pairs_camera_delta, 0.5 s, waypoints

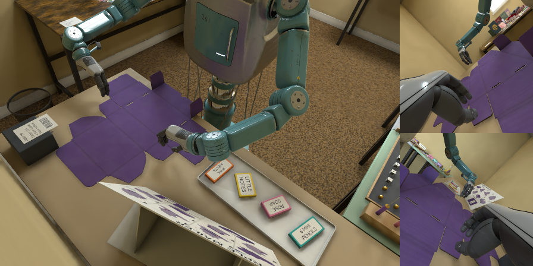R -373 -162 1063, 15 83 53, 60 35 -72, 22, tips 15 29 124, 21 65 125, 4 65 125. L -100 41 920, -39 43 82, 75 66 1, 22, tips 15 -28 124, 21 -65 125, 4 -65 125. Base. Camera 790, 8 -65 -76

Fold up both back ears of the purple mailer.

R: position x=-6 y=+27 z=+23 grip=-1 thumb thumb_x=+0 thumb_y=+0 thumb_z=+0 index index_x=+0 index_y=+0 index_z=+0 middle middle_x=+0 middle_y=-1 middle_z=+0 | L: position x=-10 y=+25 z=+25 grip=-1 thumb thumb_x=+0 thumb_y=+1 thumb_z=+0 index index_x=+0 index_y=+0 index_z=+0 middle middle_x=+0 middle_y=+0 middle_z=+0 | base forward=+0 left=+0 turn_left=+0.0
